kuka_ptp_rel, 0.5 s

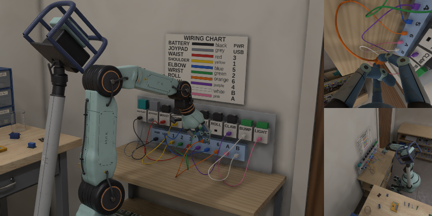R joints 17 -15 109 -2 44 13, 451 -138 175, 44 -22 -87, 78 -40 49, 20, tips 0 28 100, 13 2 143, -13 3 143. Torso joints 48. Base. Camera -942 -800 652, 83 51 -22, 53 -85 1

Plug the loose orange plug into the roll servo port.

PTP_REL {A1 -0.63, A2 13.23, A3 -17.14, A4 15.41, A5 3.44, A6 -29.22}
GRIP(5.3)
